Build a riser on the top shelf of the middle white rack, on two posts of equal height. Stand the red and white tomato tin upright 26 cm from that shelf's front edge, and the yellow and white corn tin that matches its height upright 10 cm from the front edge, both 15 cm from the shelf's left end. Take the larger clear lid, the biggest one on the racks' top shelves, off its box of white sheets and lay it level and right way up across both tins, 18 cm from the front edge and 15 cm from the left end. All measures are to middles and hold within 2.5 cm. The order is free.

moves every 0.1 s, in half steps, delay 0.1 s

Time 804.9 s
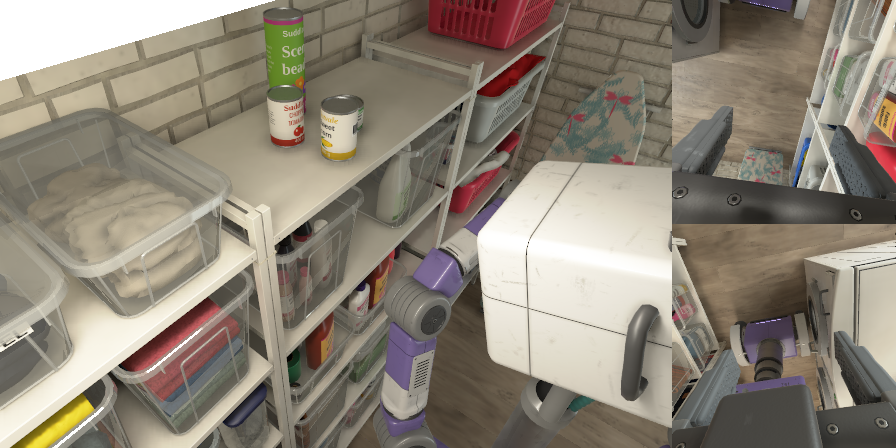C541 R679712387500600500578500438094e650671320 L594689420500600500422500562094e541660377

hold
R500496500 L500496500
R500484500e500484500 L500484500e500484500
R500470500e500466500 L500470500e500466500
R500456500e500456500 L500456500e500456500
R500446500e500458504 L500446500e504458500
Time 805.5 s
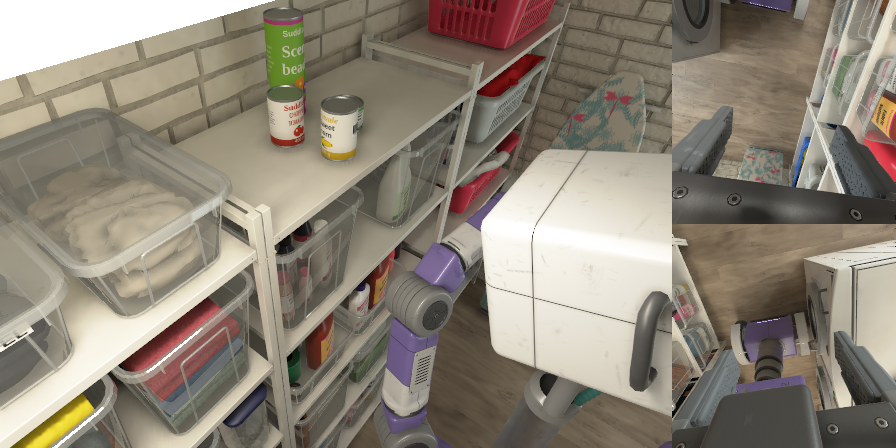C541 R679707387500600500578500438094e650668320 L594684420500600500422500562094e541657377

R500448500e500458504 L500448500e506458501
R500456500e500458500 L500456500e502458501
R500458500e500458500 L500460500e500458500
R500460500e500458500 L500460500e498458499
R499460502e500458500 L500458500e500458500
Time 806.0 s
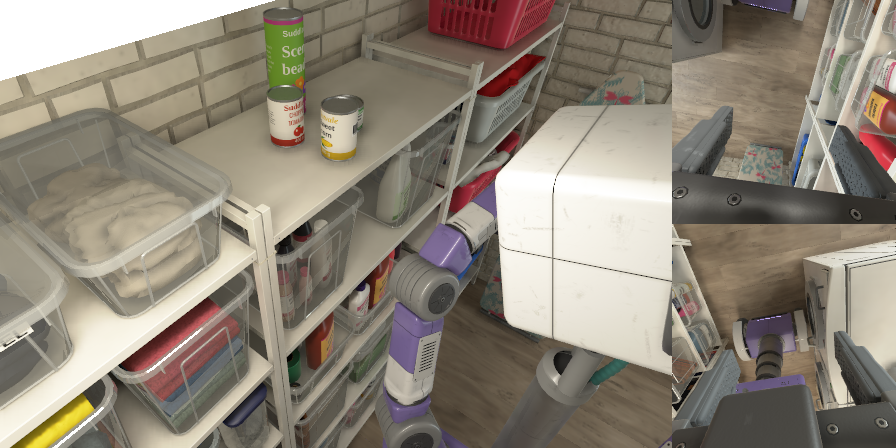C541 R679694387500600500578500438094e650656321 L594671420500600500422500562094e541645377

R500460500e501458498 L500460500e497458501
R500462500e501458498 L500462500e497458501
R500470500e500458496 L500470500e494458499
R500484500e500472496 L500484500e494472499
hold
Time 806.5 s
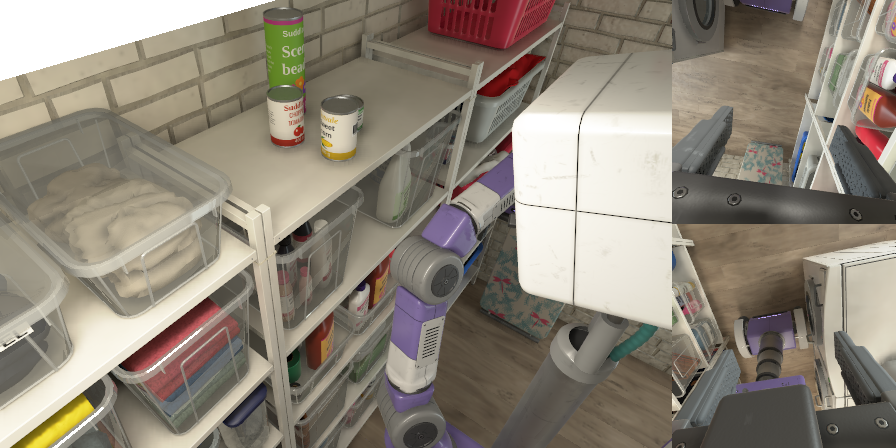C541 R679685387500600500578500438094e650645320 L594662420500600500422500562094e541634377

hold
hold
R500498500
hold
L497496501501494498500
L492492502504488498500
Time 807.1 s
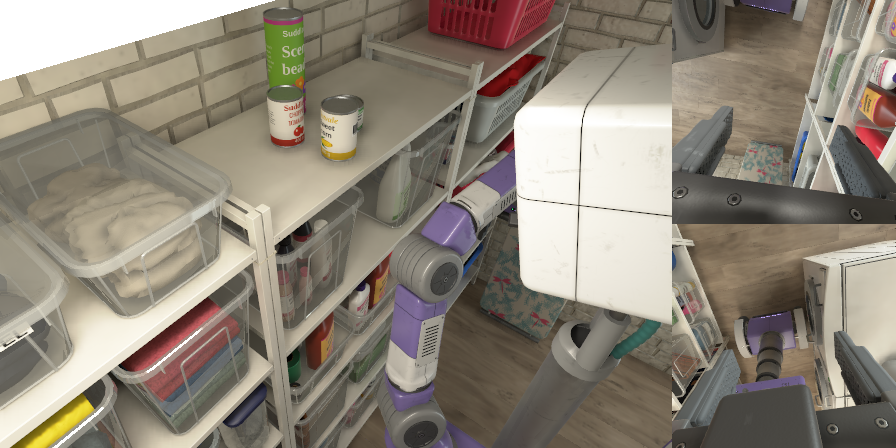C541 R679685387500600500578500438094e650644320 L594662420500600500422500562094e540633377

L482484503506474494500
L473476502511460490500
L463468503513446487500
L457462505515438483500
L455460508514434480500
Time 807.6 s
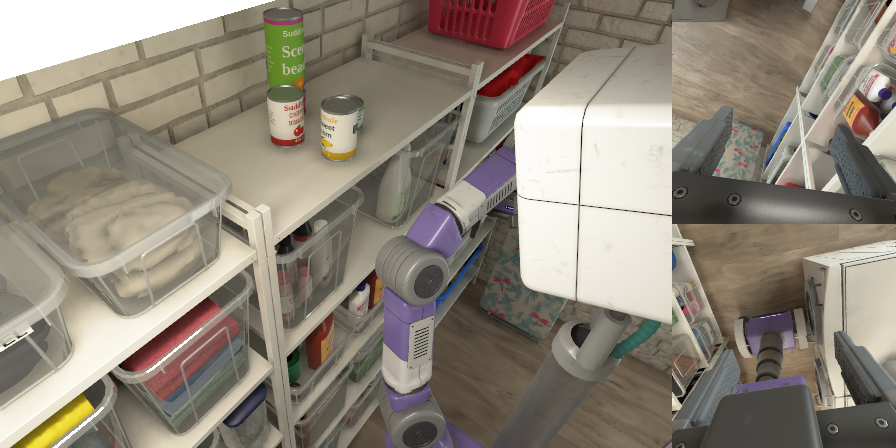C541 R679685387500600500578500438094e650644320 L589657420506600508407502537094e533632375

L454460507514434480500
L454460507512434479500
L454460507512434477500
L454460507513436475500
L454460507514436473500
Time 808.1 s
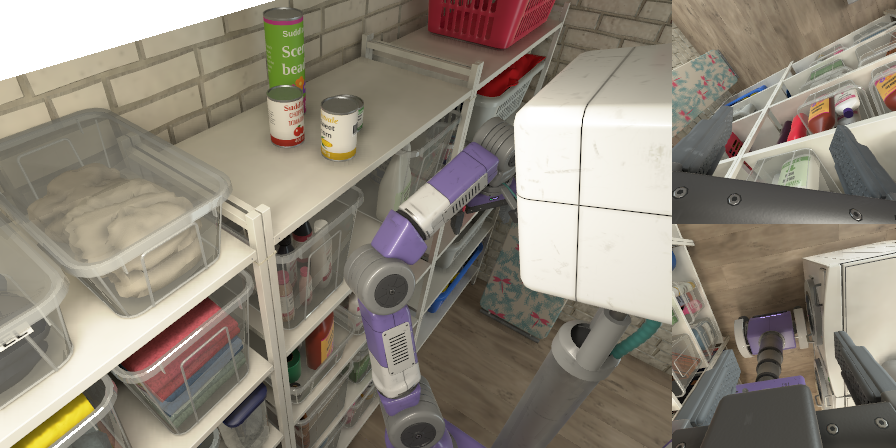C541 R679685387500600500578500438094e650644320 L577646422514595527405520478094e519634371

L454458507512436472500
L452458506511438469500
L450458505511438469500
L446458505512440468500
L437456500513440466500e463514487
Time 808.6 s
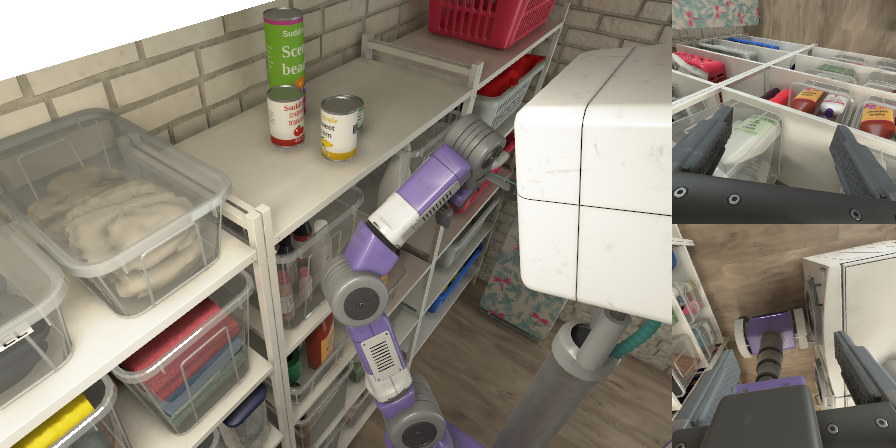C541 R679685387500600500578500438094e650644320 L564635424517587547440547435094e509637367

L427456493514440464500e460518485
L417454487515442463500
L407454484514444462500e462516458
L403452483515446460500e467512438
L404452482516446458500e478508424
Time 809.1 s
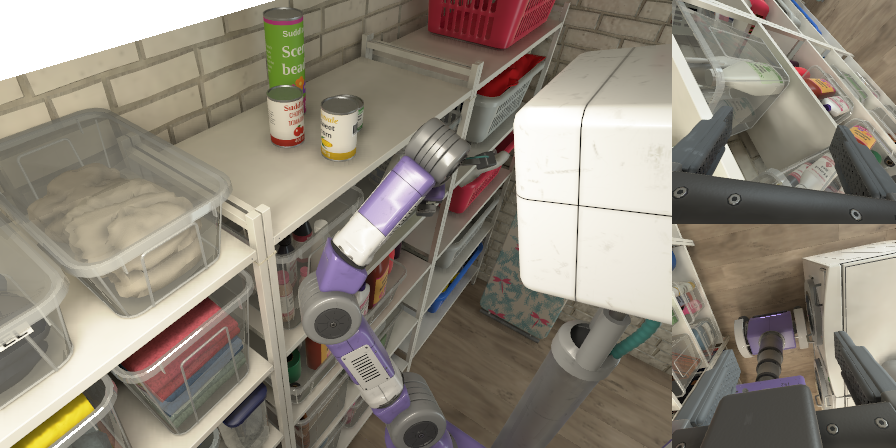C541 R679685387500600500578500438094e650644320 L543623422513574566500567426094e499641361

L403452479519448457500e488508416
L403452479519450457500e493510426
L404452482520452456500
L402452485522454455500
L404456496522458455500
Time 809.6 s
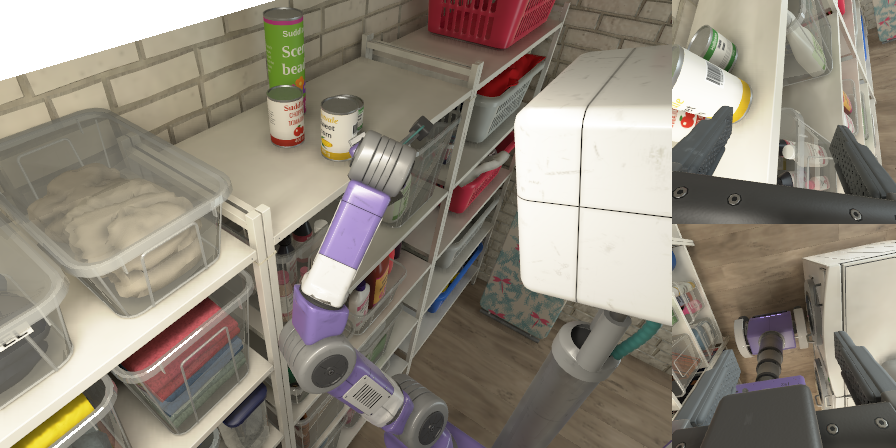C541 R679685387500600500578500438094e650644320 L517610416504558582558565451094e495643342

L411460512522460455500
L419466533524462456500e491506495
L427472552524464456500e491506504
L439480559524470461500e500500500
L450484556520476467500e530486478
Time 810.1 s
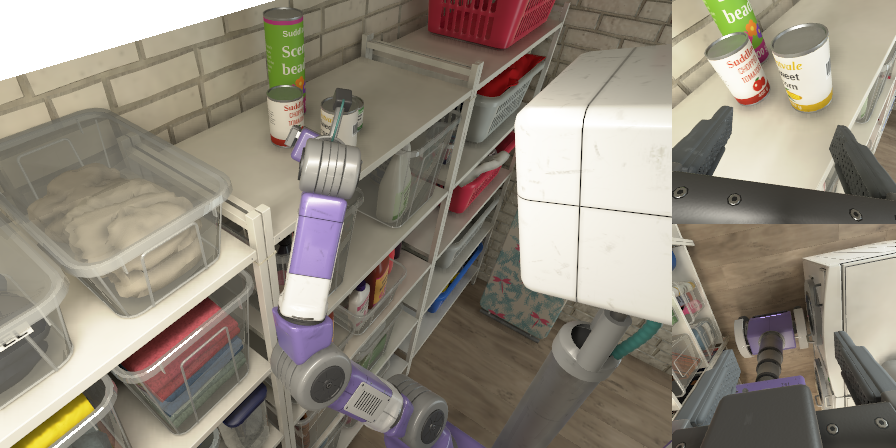C541 R679685387500600500578500438094e650644320 L494600421493539592592539491094e493645338

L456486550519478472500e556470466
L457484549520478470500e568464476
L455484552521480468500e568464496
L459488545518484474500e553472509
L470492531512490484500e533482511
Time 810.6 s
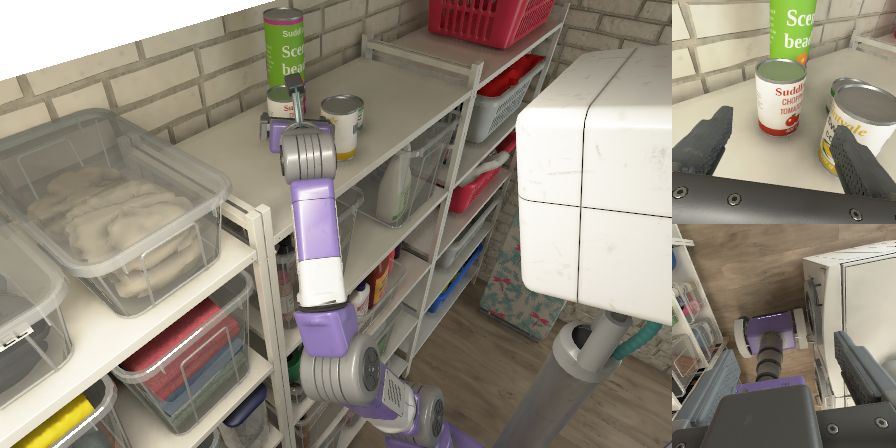C541 R679685387500600500578500438094e650644320 L481595435483525595598509516094e506638335

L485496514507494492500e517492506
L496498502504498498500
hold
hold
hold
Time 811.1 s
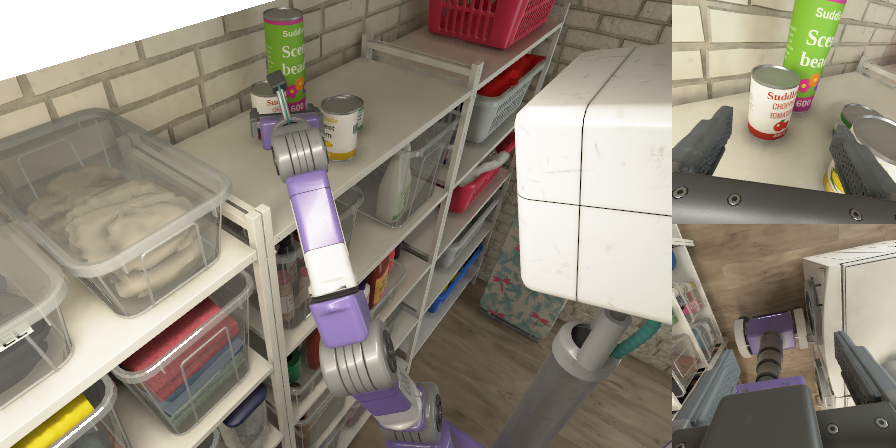C541 R679685387500600500578500438094e650644320 L477594439480521596598500521094e511636336

L497502510500498500500
L491504518502496501500
L486510536503492502500
L480514549504490500500
L478516557504490500500
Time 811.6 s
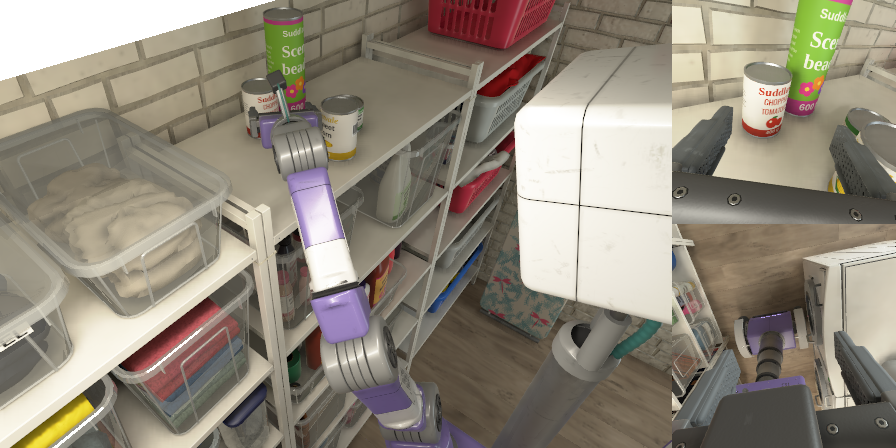C541 R679685387500600500578500438094e650644320 L475595443477519595597500524094e511635338

L477516558506488501500
L475514557506488501500
L476514556503490502500
L479512555503492502500e517494552
L479512555e517496557
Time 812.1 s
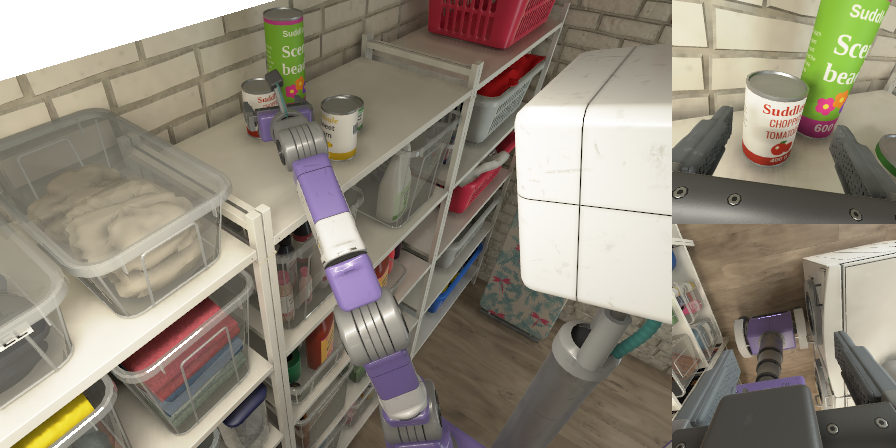C541 R679685387500600500578500438094e650644320 L469599459467515593594500533094e516632349

L481510551e506500555
L483506548
L484504539
L487502534
L493500524
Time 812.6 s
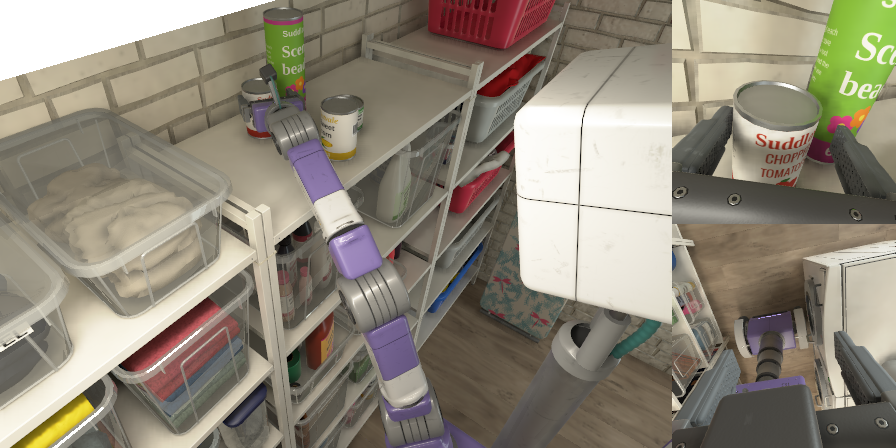C541 R679685387500600500578500438094e650644320 L463602472465514593594500535094e517633363

L496500514
L497500505
L499500502
hold
L500500500500500500460
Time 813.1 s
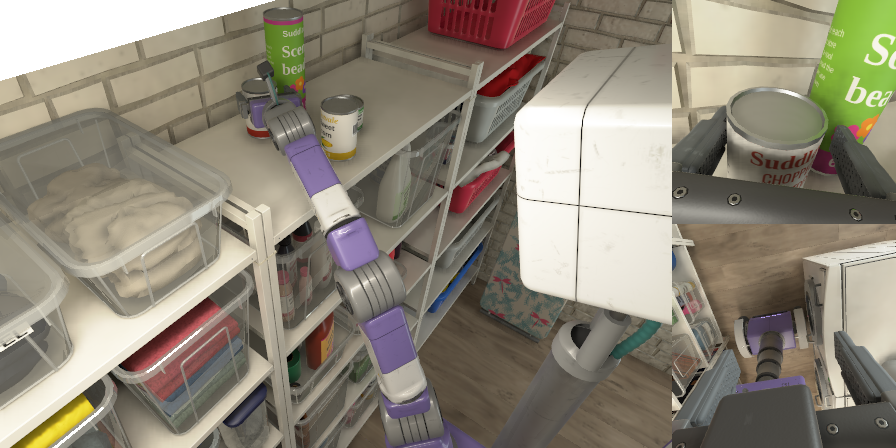C541 R679685387500600500578500438094e650644320 L462602476465514593594500535094e516634368

L500500500500500500460
L500500500500500500460
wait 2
L502500501500500500460
L502500501500500500490
L502500501500500500490
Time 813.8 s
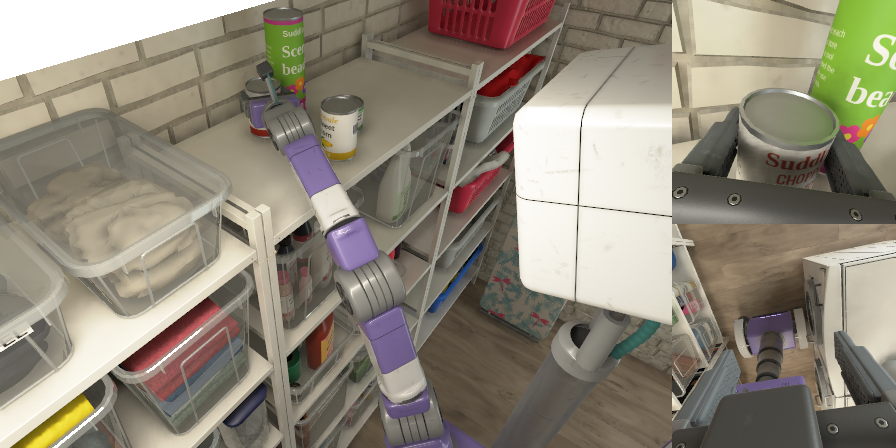C541 R679685387500600500578500438094e650644320 L462602475465514593594500535075e516634368

L500500500500500500490
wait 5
L497494498
L491490492500498500500
L474484477502492501500
L458484461502486501500
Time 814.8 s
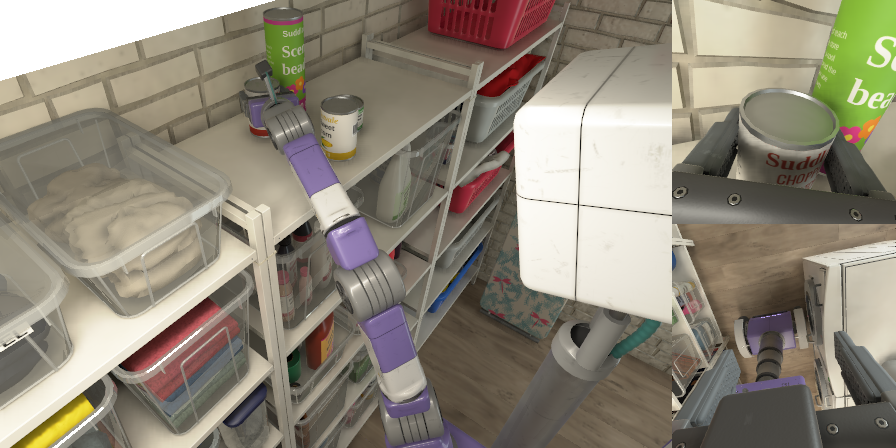C541 R679685387500600500578500438094e650644320 L461601475465515592593500536075e516634368

L447486449502480501500
L443494447500478500500
L453504458500484500500
L468512472500490500500
L483510485
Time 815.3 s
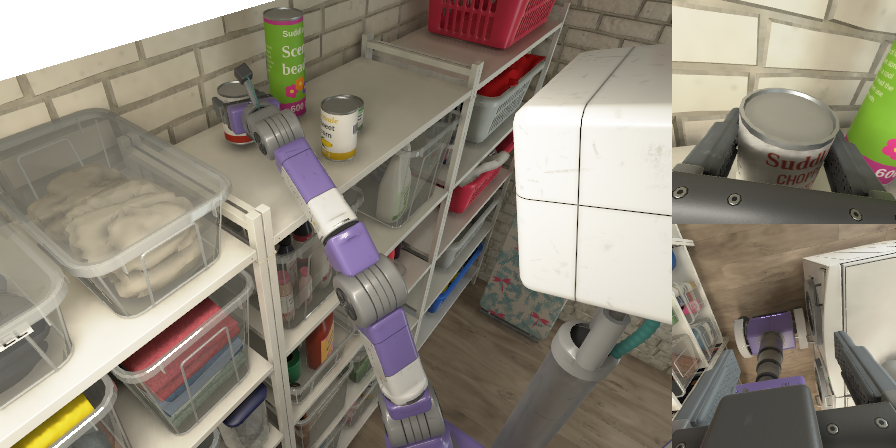C541 R679685387500600500578500438094e650644320 L448600464451514586587500549075e516633365

L493506491502498501519
L499504497
L501502498500500500500
L502502501
hold
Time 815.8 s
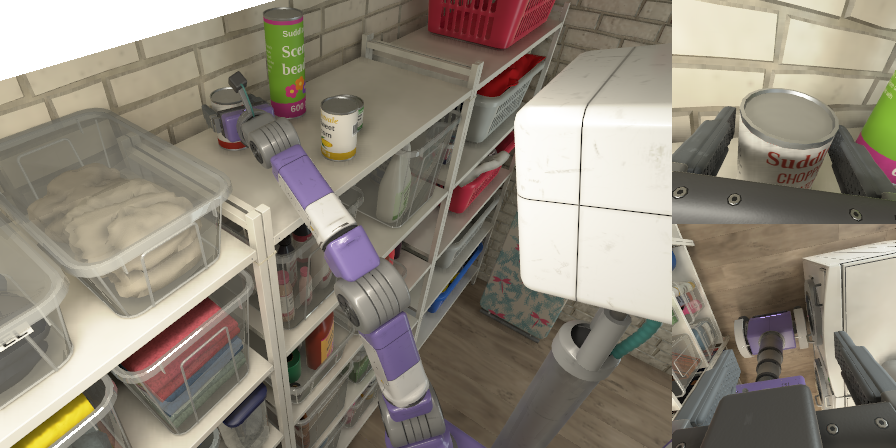C541 R679685387500600500578500438094e650644320 L446602461449513585586500551094e517633362

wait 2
L500500500
hold
L499500502500500500460
L500500500500500500460
L500500500500500500460
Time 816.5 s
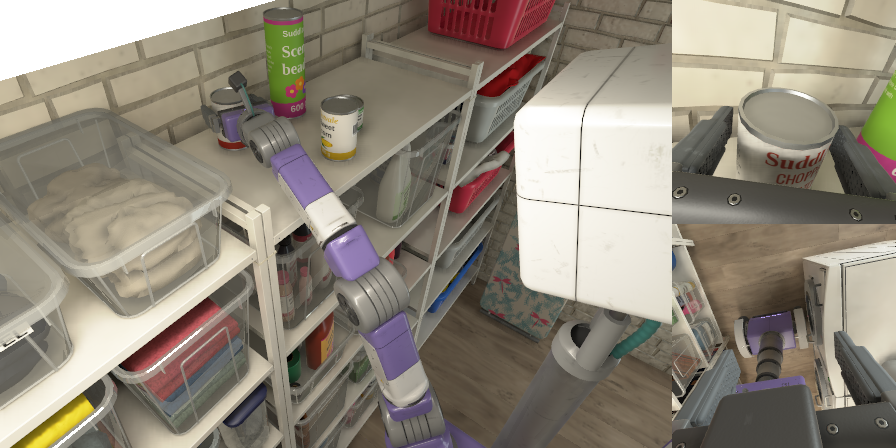C541 R679685387500600500578500438094e650644320 L446602462449514585586500551094e517633362

hold
L500500500500500500460
L500500500500500500490
L500500500499500502490
L500500500499500502490
hold
L500502500500500500500
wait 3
L500498500
L502494497
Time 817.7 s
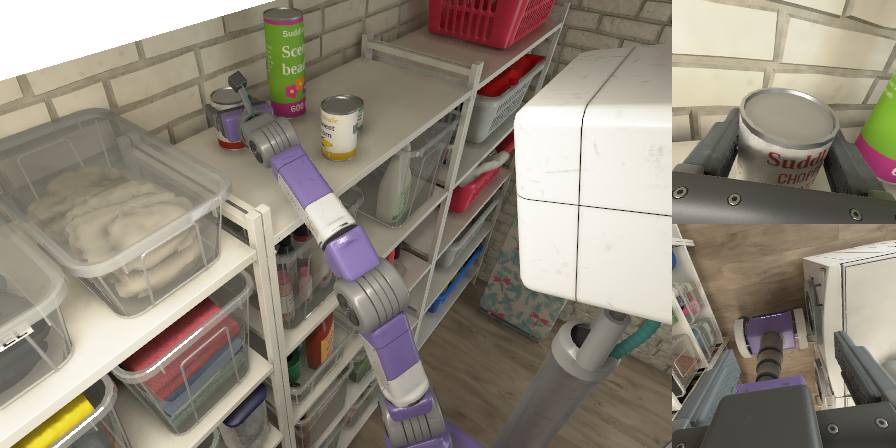C541 R679685387500600500578500438094e650644320 L446602461449514585586500551074e517633362

L504492489
L505490480
L506494475
L505500480
L503504488
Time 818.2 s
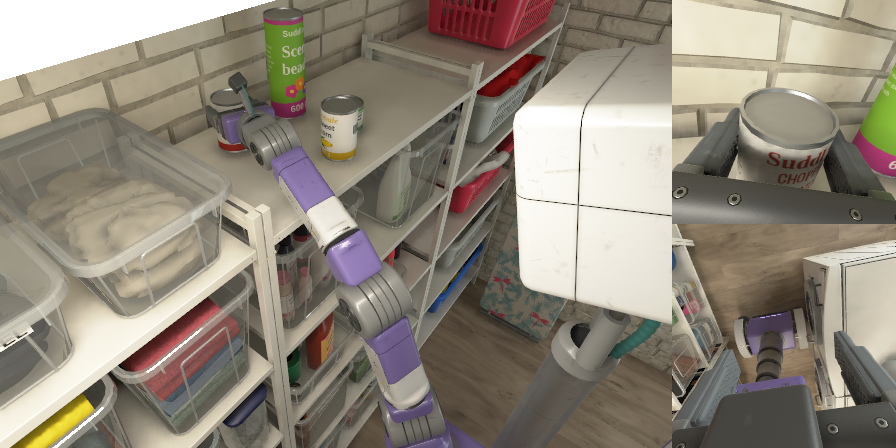C541 R679685387500600500578500438094e650644320 L447601458449514585586500551074e517632359

L502504497500500500520e509498496
L501502498
hold
hold
hold
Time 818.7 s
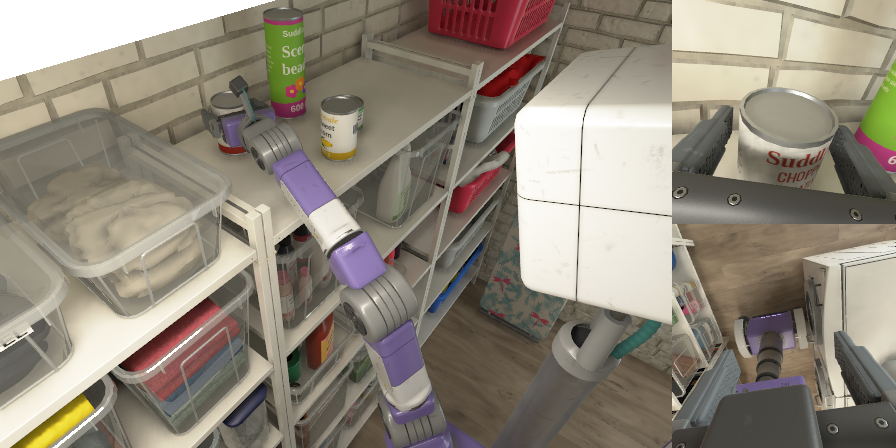C541 R679685387500600500578500438094e650644320 L447602457449514585586500551094e519632357

hold
hold
hold
L506498490
L513496478
L525492459e529492464
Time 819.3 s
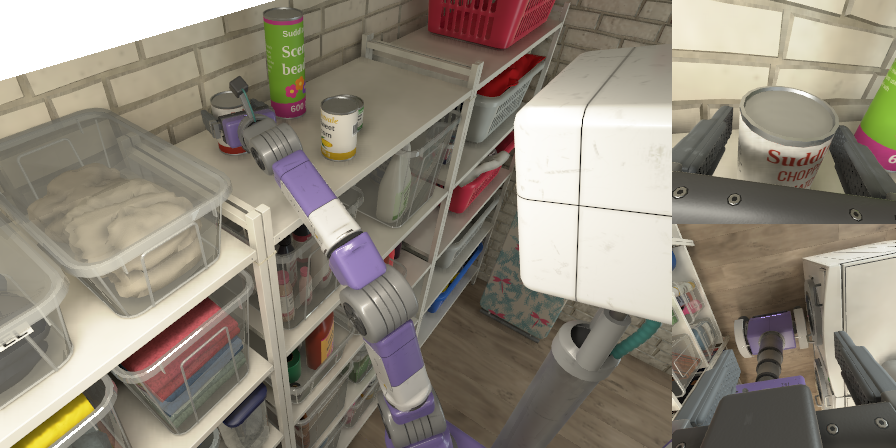C541 R679685387500600500578500438094e650644320 L448602456449514585586500551094e519632357

L536490444500502500500e544490454
L552490440500506500500e554490446
L567492442500512500500e554494441
L578494444500516500500
L588496448500520500500
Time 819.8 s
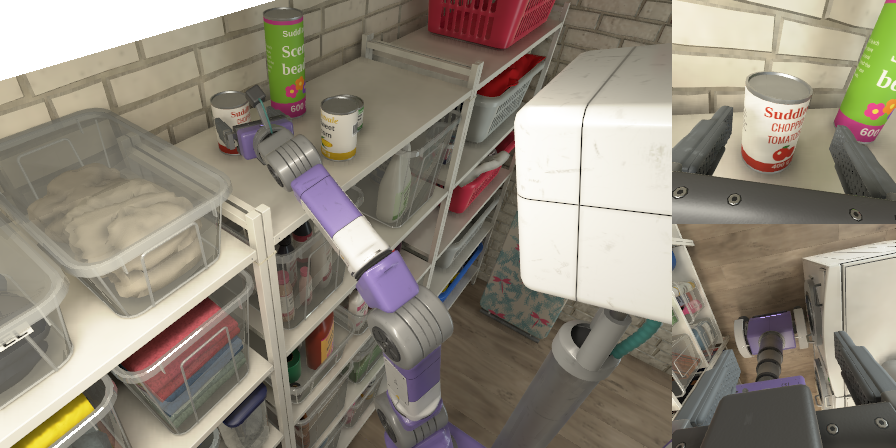C541 R679685387500600500578500438094e650644320 L459600443453514587588500548094e531630344

L592498455498522499500
L594498463498522499500
L599496478498520499500
L604496490500520500500
L603498499500520500500
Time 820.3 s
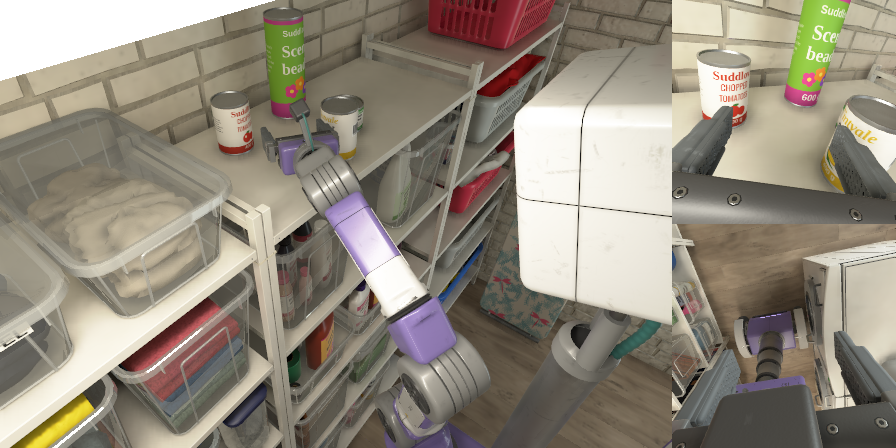C541 R679685387500600500578500438094e650644320 L484599432470514594595500531094e539633327

L595498501500520500500
L569498502500516500500
L546498502498510499500
L522498502
L507500500500502500500
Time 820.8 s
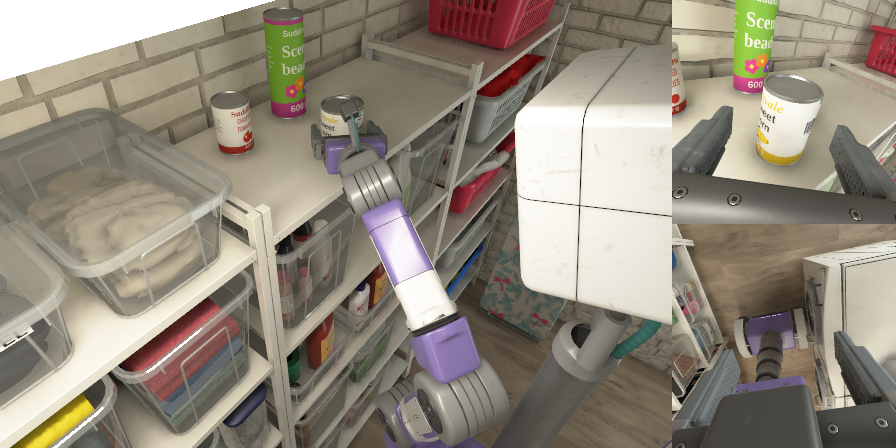C541 R679685387500600500578500438094e650644320 L506598432484514598599500516094e543635321

hold
hold
hold
hold
L498502508
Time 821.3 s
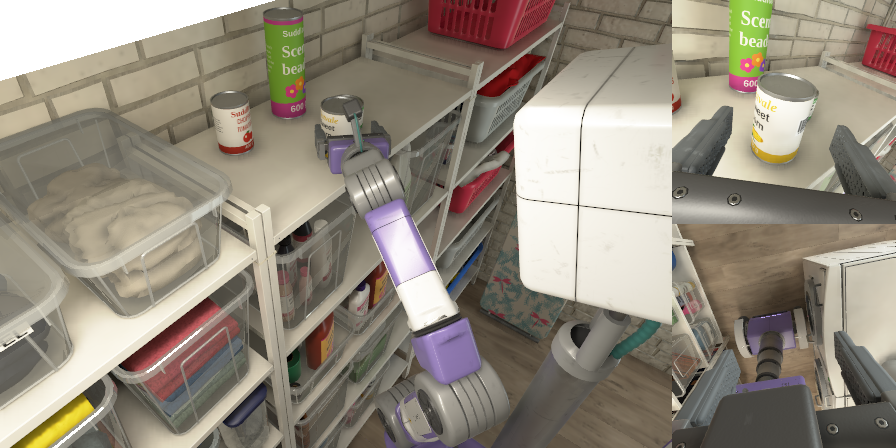C541 R679685387500600500578500438094e650644320 L507598432485514598599500515094e543635321

L497504517500500500497
L495508532
L491512541e501490529
L491512546
L493508547
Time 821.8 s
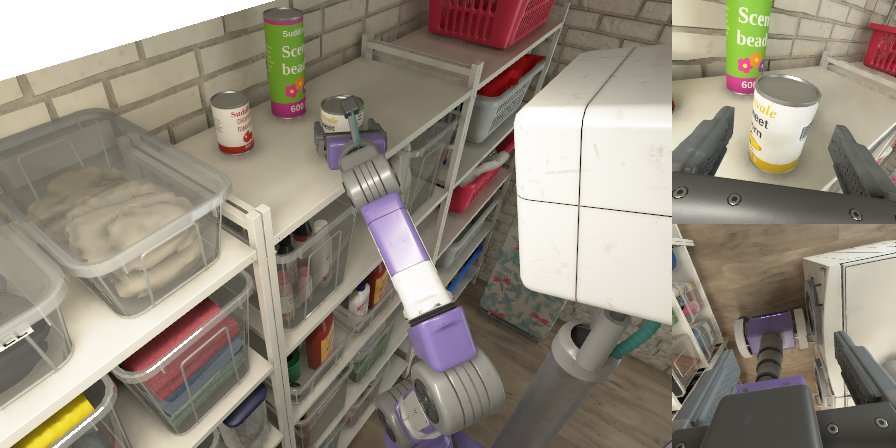C541 R679685387500600500578500438094e650644320 L505600438485514598599500515091e543633325

L494506545
L494506541
L494504534
L494502529
L497500521
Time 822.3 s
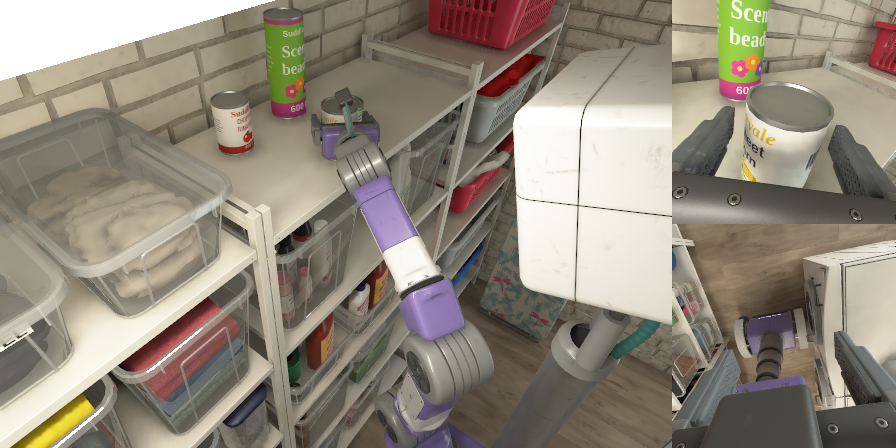C541 R679685387500600500578500438094e650644320 L503602449485514598599500515091e540631333

L499500513
hold
hold
L501498498500500500460
L500500500500500500460
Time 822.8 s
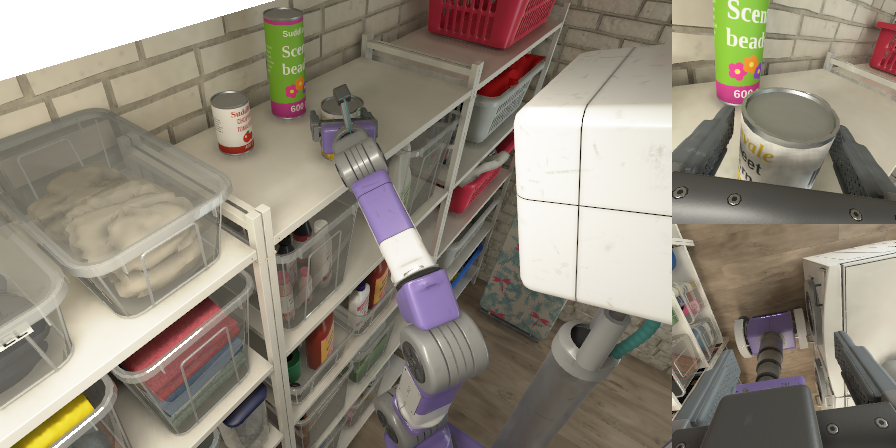C541 R679685387500600500578500438094e650644320 L503602452485514598599500515091e539630336

L500500500500500500460
hold
L500500500500500500460
L498500499500500500490
L498500499500500500490
L498500499500498500490
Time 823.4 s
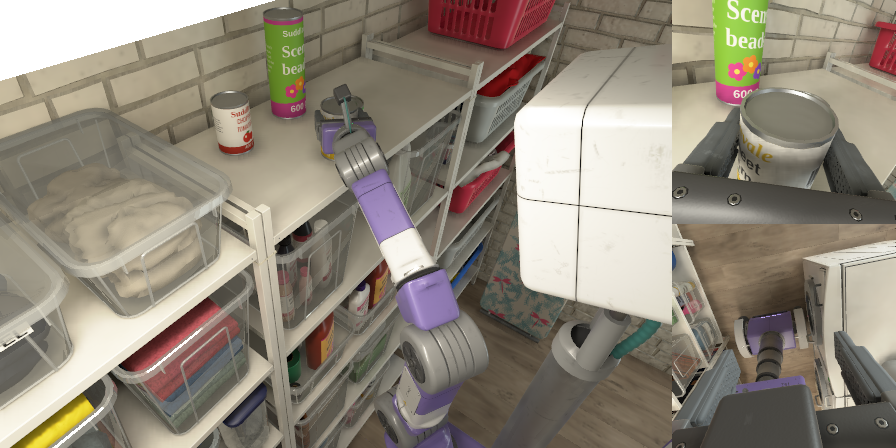C541 R679685387500600500578500438094e650644320 L503602452485514598599500515074e539630336

hold
L500500500500500500500
hold
hold
hold
L496496495
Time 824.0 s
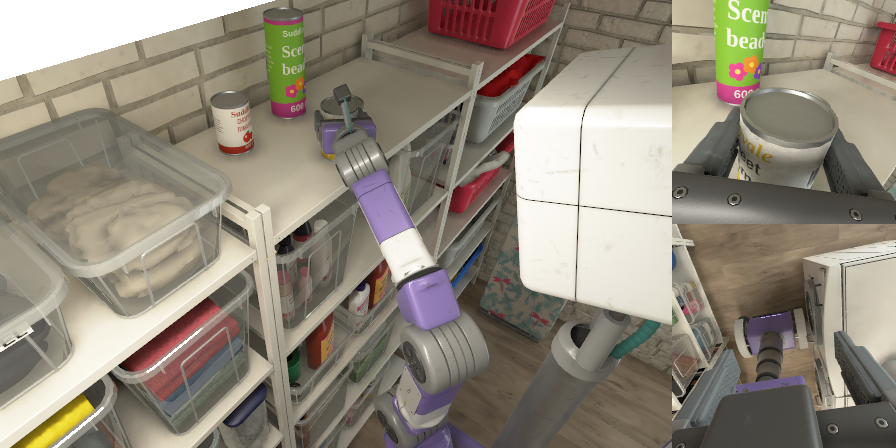C541 R679685387500600500578500438094e650644320 L503602452485514598599500516074e540630336

L489490491
L474484477500496500500
L457482463502492501500
L443484447502490501500
L433490441502488501500
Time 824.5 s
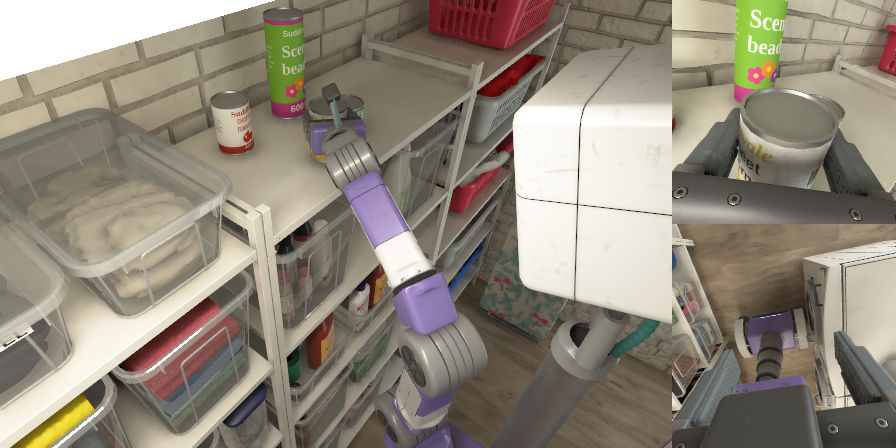C541 R679685387500600500578500438094e650644320 L496600447481514597598500519074e539631335

L430500442500488500500
L436506447500490500500
L454508461501492498500
L470510473
L484508484502498501500
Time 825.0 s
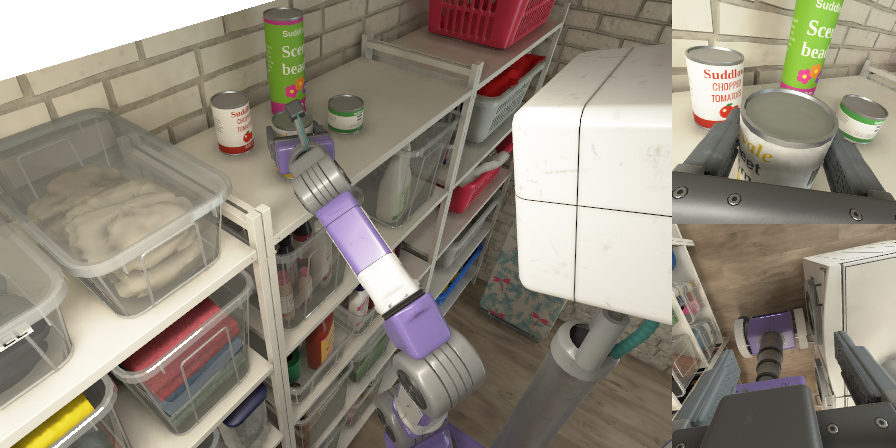C541 R679685387500600500578500438094e650644320 L480601433473514595596499528074e537632329

L492508493499498502520
hold
L500502500500500500500
hold
hold
